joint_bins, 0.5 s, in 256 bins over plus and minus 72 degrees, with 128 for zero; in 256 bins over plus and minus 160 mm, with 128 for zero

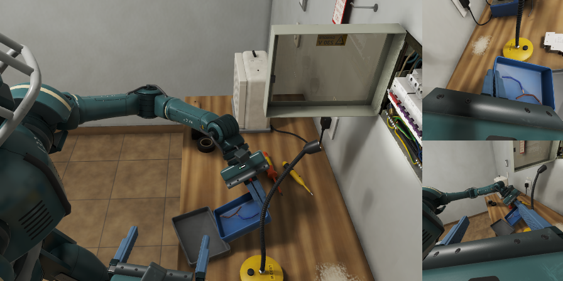R joints 36 28 11 120 -73 89 -21, 393 -158 310, 18 97 -16, 98 -18 0, 110. L joints 67 37 -63 92 -103 53 -44, 596 67 116, 45 -61 -65, -87 -15 -47, 2. Torso joints 388. Camera 457 -506 828, 2 75 -66, 100 -3 -1

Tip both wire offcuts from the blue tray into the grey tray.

128 128 128 128 128 128 128 255 127 129 128 133 126 125 122 0 128
